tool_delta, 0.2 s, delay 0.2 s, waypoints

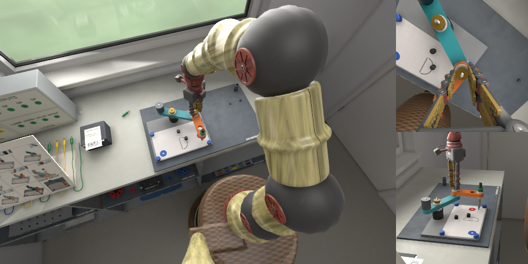R -13 728 473, 0 100 0, 57 0 82, 27. Camera 876, 0 90 44, 100 0 0

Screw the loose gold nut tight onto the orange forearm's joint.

R502500495501500541492
